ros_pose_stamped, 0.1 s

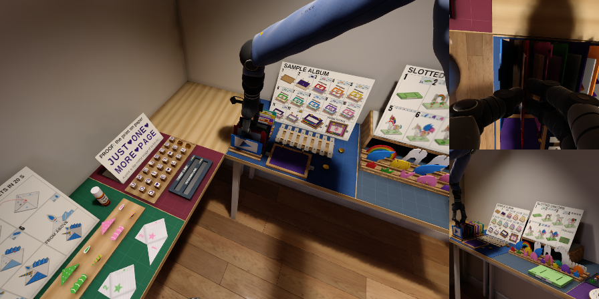R 841 -42 921, 6 -2 -100, 94 -32 7, 0, tips 0 -10 176, 15 10 177, -15 10 177. Base. Camera 137 3 1583, 65 6 -75, 9 -100 0
pose: {position: {x: 0.8410, y: -0.0417, z: 0.9212}, orientation: {x: 0.814, y: 0.580, z: 0.018, w: 0.027}}
gripper: {position: 0.0000}
thumb: {thumb_x: 0.0000, thumb_y: -0.0104, thumb_z: 0.1757}
index: {index_x: 0.0152, index_y: 0.0096, index_z: 0.1771}
middle: {middle_x: -0.0152, middle_y: 0.0097, middle_z: 0.1775}
base: {forward: 0.0000, left: 0.0000, turn_left: 0.000}

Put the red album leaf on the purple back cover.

pose: {position: {x: 0.8414, y: -0.0430, z: 0.9682}, orientation: {x: 0.817, y: 0.577, z: -0.004, w: -0.002}}
gripper: {position: 0.0001}
thumb: {thumb_x: 0.0000, thumb_y: 0.0126, thumb_z: 0.1633}
index: {index_x: 0.0152, index_y: -0.0075, index_z: 0.1686}
middle: {middle_x: -0.0152, middle_y: -0.0084, middle_z: 0.1690}
base: {forward: -0.0002, left: 0.0000, turn_left: 0.000}
